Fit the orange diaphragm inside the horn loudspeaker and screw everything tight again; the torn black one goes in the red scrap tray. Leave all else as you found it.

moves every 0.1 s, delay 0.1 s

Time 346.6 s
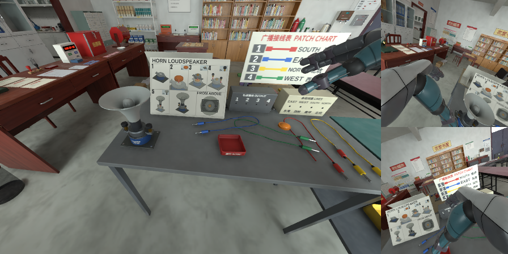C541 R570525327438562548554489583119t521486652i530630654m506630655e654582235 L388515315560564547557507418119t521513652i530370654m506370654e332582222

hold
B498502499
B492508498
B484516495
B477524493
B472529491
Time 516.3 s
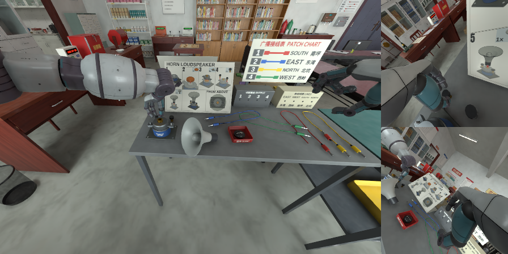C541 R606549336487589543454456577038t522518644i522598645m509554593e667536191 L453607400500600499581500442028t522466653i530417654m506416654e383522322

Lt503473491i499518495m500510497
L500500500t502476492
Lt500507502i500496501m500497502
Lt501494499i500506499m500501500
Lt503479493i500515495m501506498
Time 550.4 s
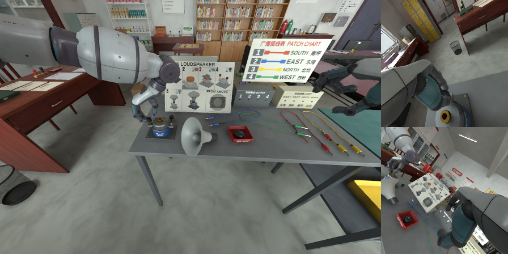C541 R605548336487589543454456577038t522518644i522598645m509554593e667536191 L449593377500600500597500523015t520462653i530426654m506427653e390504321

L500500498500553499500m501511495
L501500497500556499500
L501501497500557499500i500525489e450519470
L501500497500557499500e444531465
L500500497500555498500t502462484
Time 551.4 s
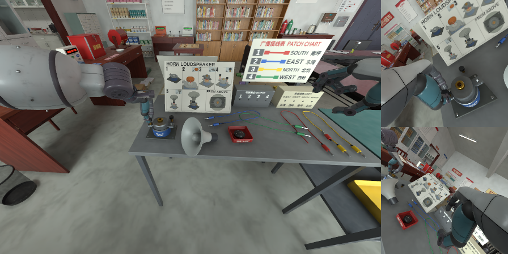C541 R606548336487589543454456577038t522518644i522598645m509554593e667536191 L450593376498600500489500401014t524460653i528423654m505427653e351516292

L499500497499534498500
L498501497499532498500
L498501497499532498500t499464484
L498500497499531499500
L498500498499531499500t498464484e499514502
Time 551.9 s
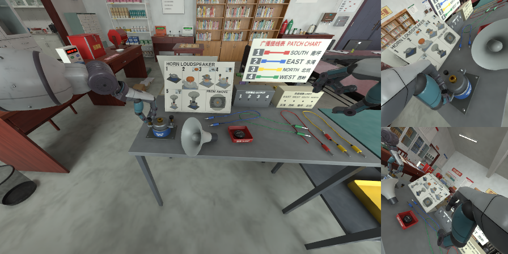C541 R606548336487589543454456577038t522518644i522598645m509554593e667536191 L449593376499600501432500427014t523459653i524423654m504427654e344520285

L498500498499532499500e501523507
Re500500500 L498500499498534499500t497464484i504531487e505527512
L497500499498536499500
L498500499498538499500i501529488m502513494
L498500501499542500500t503464484i494516493m502519492
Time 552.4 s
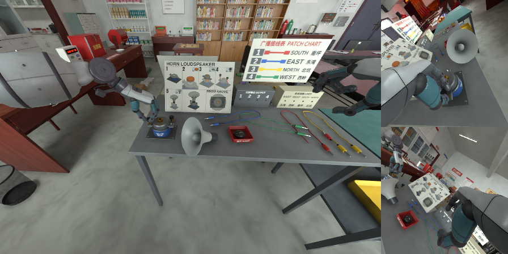C541 R605548336487589543454456577038t522518644i522598645m509554593e667536191 L449593375500600501402500481007t517458652i535436651m505423654e346530290

L499500502499546501500t506464485i495502500m502522491e529504536
L501501501499550501500t506467486i498501500
L502501502499554501500i499503499m502522491e542501544
L503502502499556502500t509469487i500503499m502527489e546495543
L503502500499556502500t508470488i500501500m502526489e547491540
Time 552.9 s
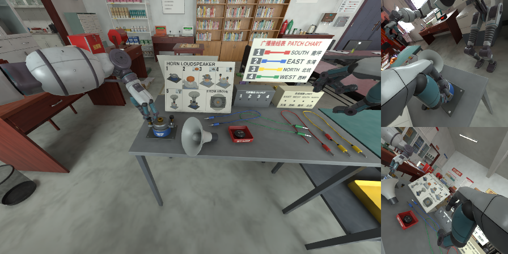C541 R606548336487589543454456577038t522518644i522598645m509554593e667536191 L448592376502600501424500565001t515455651i529449646m505420656e361533306

L503502499499540502500t510468487i500500501m502519493
L502502498499518502500t508470489i500497502m502517494
Lt508473490i500495503m501516494
Lt508476492i500493503m501516494
L502502497499501501500t507480494i500492504m501514495
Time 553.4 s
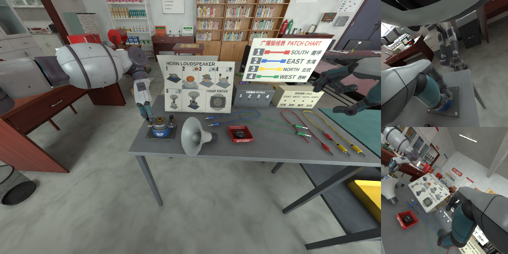C541 R605548336487589543454456577038t522518644i522598645m509554593e667536191 L448592377501600501462500592001t516457652i529449646m505421656e374530317

L502502497499513501500t507482495i500490505e510499507
L501503498499531501500t507483495m501513495e520496513
L502503498500542500500e526484516
L502503498500545501500i500490505e526470513
L502503498499546501500t507481494e527462510
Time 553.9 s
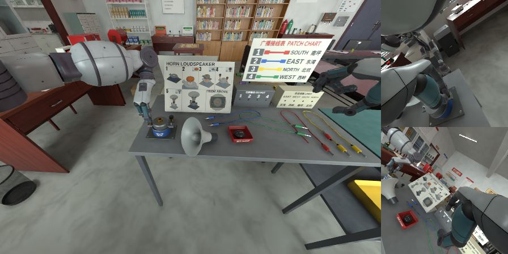C541 R605548336487589543454456577038t522518644i522598645m509554593e667536191 L448592377501600501506499600002t516458653i529449646m505422656e381527321

L501503497499545501500e520470506
L500503497499532501500t507479493i500491504m501513495
L499503496499514501500t506478493i500492504m501514495
Lt506477492
L498503496500501501500t506476492i500493504
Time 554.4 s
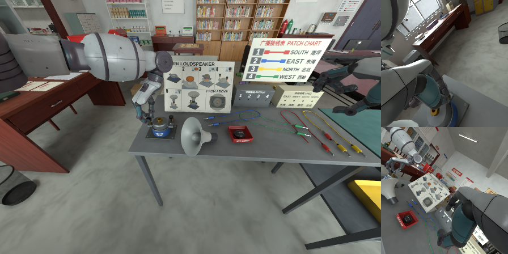C541 R605548336487589543454456577038t522518644i522598645m509554593e667536191 L449592377501600500557500582002t517458653i529449646m505423656e389516324

hold
Lt505479493m501512495
L498503497t502490498i500497502m500505498
Lt500501500i500499500m500499500
hold
Li500498500m500499500
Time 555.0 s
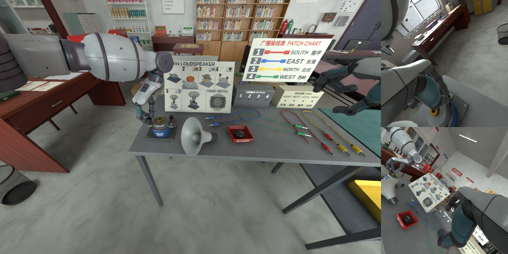C541 R605548336487589543454456577038t522518644i522598645m509554593e667536191 L449592377500600500557500582004t517461653i529449645m505422656e389516324

Lt500498499i500497501m500498500
Lt500499499i500496501m500497500
Lt501502499i500488504m500495499
Lt504505500i500474508m500495499
Lt505504500i501465510m500498499
Li501461510
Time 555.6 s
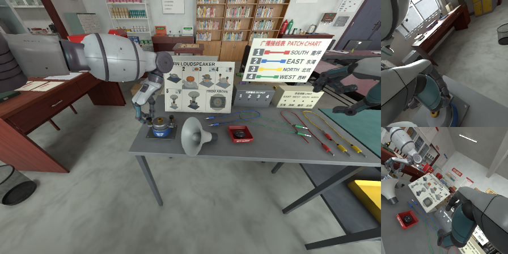C541 R605548336487589543454456577038t522518644i522598645m509554593e667536191 L448592377500600500557500582014t518465653i529444645m505417656e389516324

Lt502500500i502463508
L499508500499499500500i502467506
L499503500500483500500i500503500m501501499
L500500499501461500500t500499500i499515499e490507496
Re500499499 L499499498500448500500i499517499e482506491
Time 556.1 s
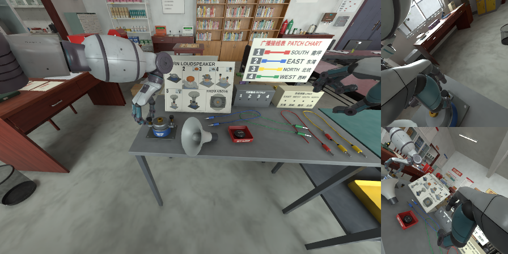C541 R605548336487589543454456577038t522518644i522598645m509554593e667536191 L448593377499600500549500587038t521467653i531401656m505417655e389517324

L499499499500444499500e474505485
L499500499500443499500
L499499499500443499500e461504474
L500499498500443499500
L501498498501444498500m499500500e455501463
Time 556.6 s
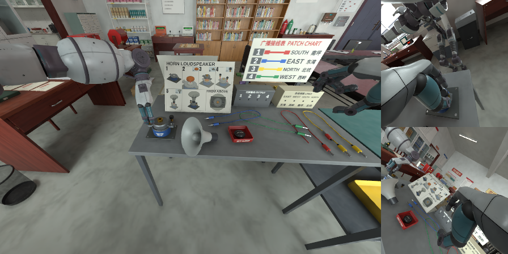C541 R606548336487589543454456577038t522518644i522598645m509554593e667536191 L448594376498600500453499588028t522466653i530417655m507418654e375520316

L501500498501444498500e456500460
L501499499501443498500t500502500i500501500e458496457
L501500499501448498500t500498500i500504500m500503500
L501500499501455498500t500494500i500507500m500506501e473493466
L502500500501460498500t500490500i500510500m500509500
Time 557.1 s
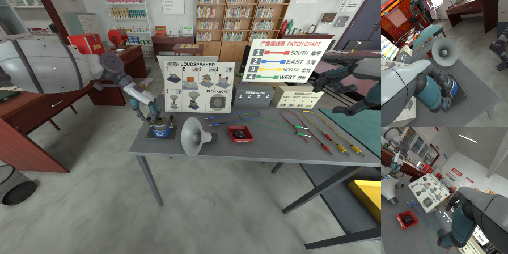C541 R606548336487589543454456577038t522518644i522598645m509554593e667536191 L449593376498600499400498507028t521467653i530419655m506419654e354518297

L502498500501474498500i500501500m500501500
Lt500496498i500504498m500501498
Lt503482493i499512495m501506496
L500500500501500500500t504471488i499520492m501511495
Lt503476491i499517494m501510496
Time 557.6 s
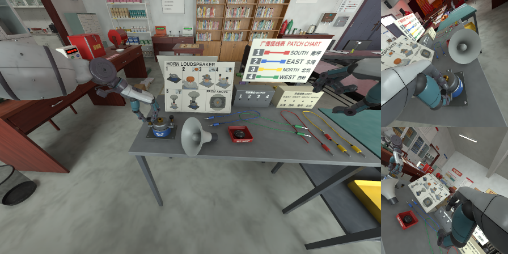C541 R606548336487589543454456577038t522518644i522598645m509554593e667536191 L449593375500600499405500469016t521459652i530424654m506421654e349516290

hold
Lt503479493i500515495m500508497
Lt503479492
hold
L499498500t503476492i499517494m501511497
hold
Lt503474491i498519493m501512496
Lt504470488i498521492m500513495
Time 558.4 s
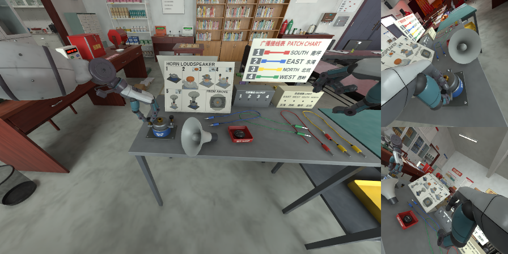C541 R605548336487589543454456577038t522518644i522598645m509554593e667536191 L449593375500600500405500469014t522459652i531426654m506423655e348516289

Lt504467486i499523491m500514494
L499499501500507500500t504465484i499525489
L498499501500522500500e509506514
L498499501500534500500t504464484i498525489m502516493
L498499503500542501500e523504529
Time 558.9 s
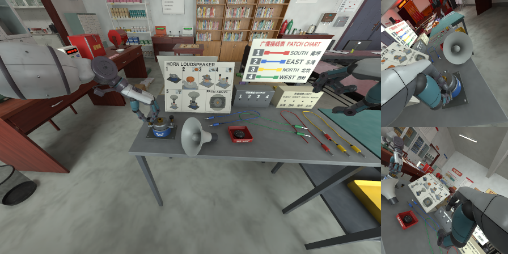C541 R606548336487589543454456577038t522518644i522598645m509554593e667536192 L449593375500600500401500490012t522457652i528426654m504423655e350518292

L498499503500549501500
L499499503500554501500e540501542
L499499503499556501500
L500498503499544501500e538497533
L501498502499522501500
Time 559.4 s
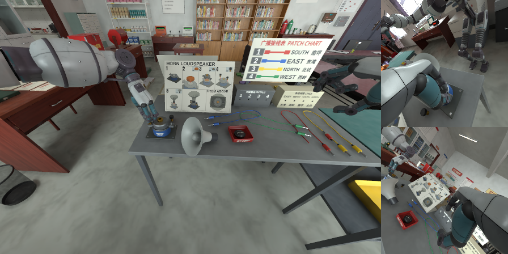C541 R605548336487589543454456577038t522518644i522598645m509554593e667536191 L448592375501600500432500573012t522458652i527426654m504424655e366520309

hold
Lt502464484m502515494
hold
L501498501500510500500
L500499501500526500500
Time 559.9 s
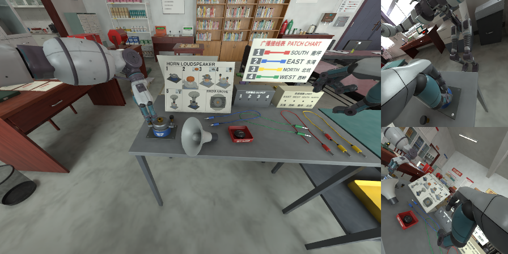C541 R606548336487589543454456577038t522518644i522598645m509554593e667536191 L448593376500600500441500581012t523458652i527426654m504424655e371519313

L501499501500538500500e527498519
L501499502500542501500
L502498501500533501500t501464484e522495513
L501498500500517501500
hold
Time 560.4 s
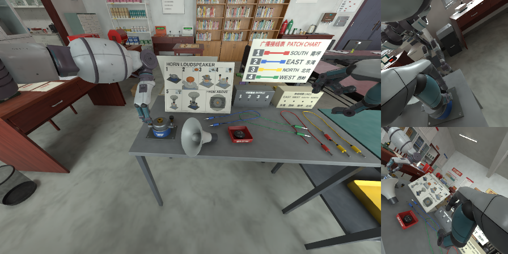C541 R606549337487589543454456577038t522518644i522598645m509554593e667536191 L448594377501600500496501600012t524458652i527426654m504425655e382520321

hold
Lt499464484i502527489
L501498499500509500500
L501499500500526500500e512496506
L501499500500538500500t498464483i495514493m502515492
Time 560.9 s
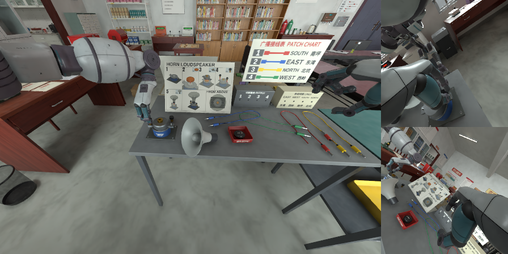C541 R606549336487589543454456577038t522518644i522598645m509554593e667536191 L448593377500600500508500600007t524457652i534435652m504424655e384520322

L501499499501543501500t498465484i495509496m502516492e514490506
L501498498501534501500
L502498497500517501500i498513494m503517492
hold
L501499497500502500500t495466484
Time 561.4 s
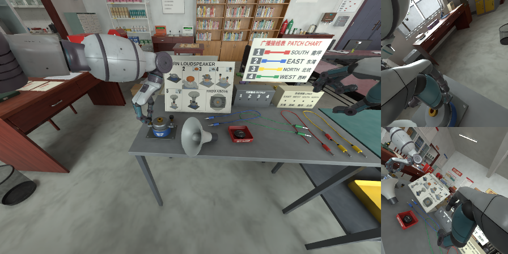C541 R606548336487589543454456577038t522518644i522598645m509554593e667536191 L448592377500600500556500583007t525457652i531434653m504424655e389516324

hold
hold
Lt497482493i499507497m501509496
Lt501500500i500501500m500501500
Lt500501500i500499500m500499500
hold
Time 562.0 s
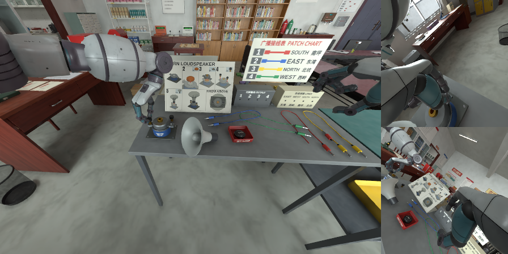C541 R606548336487589543454456577038t522518644i522598645m509554593e667536191 L448592377500600500556500583009t525458652i531434653m505423655e389516324

Lt499499500i500498500m500499500
Lt499500499m500499500
Lt499503499i500494500m500495499
Lt496507499i500487501m500493499
Lt495507501i499484502m501496500
Lm501499500
